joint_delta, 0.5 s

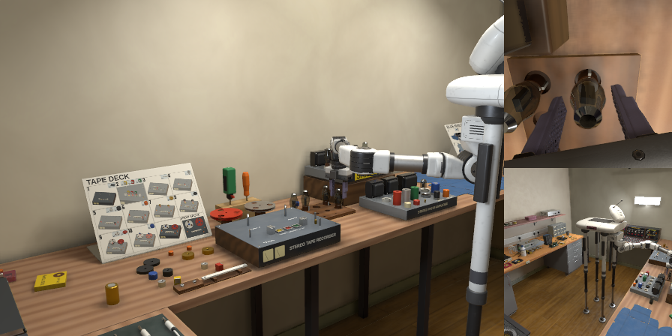R joints -48 92 90 85 -92 -90 41, 815 52 75, 0 0 -100, -98 -20 0, 51. Torso joints 602. Base. Camera -560 1444 610, 81 -55 -21, -57 -82 -3

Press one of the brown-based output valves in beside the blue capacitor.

R499484509502516512498460 B500500500
